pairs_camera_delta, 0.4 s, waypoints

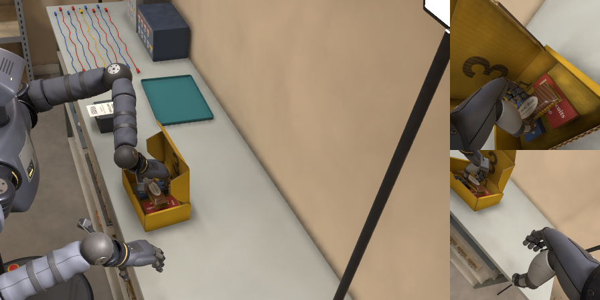R -224 311 1314, -4 73 68, 77 -41 49, 64, tips 15 7 124, 21 86 125, 4 86 125, -12 87 122, -27 85 110. L -236 129 1694, -20 61 77, -89 21 -40, 49, tips 14 -15 125, 21 -79 125, 4 -79 125, -13 -79 122, -28 -81 109. Base. Camera 1260, 10 -76 -64

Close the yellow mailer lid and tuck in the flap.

R: position x=+9 y=-22 z=+40 rotation rx=+3.6 ry=+0.0 rz=+5.2 grip=-1 thumb thumb_x=+0 thumb_y=+0 thumb_z=+0 index index_x=+0 index_y=+0 index_z=+0 middle middle_x=+0 middle_y=+0 middle_z=+0 ring ring_x=+0 ring_y=+0 ring_z=+0 little little_x=+0 little_y=+2 little_z=-1 | L: position x=+1 y=-24 z=-21 grip=+1 thumb thumb_x=+1 thumb_y=+0 thumb_z=+0 index index_x=+0 index_y=+0 index_z=+0 middle middle_x=+0 middle_y=+0 middle_z=+0 ring ring_x=+0 ring_y=+0 ring_z=+0 little little_x=+0 little_y=+0 little_z=+0 | base forward=+0 left=+0 turn_left=+0.0
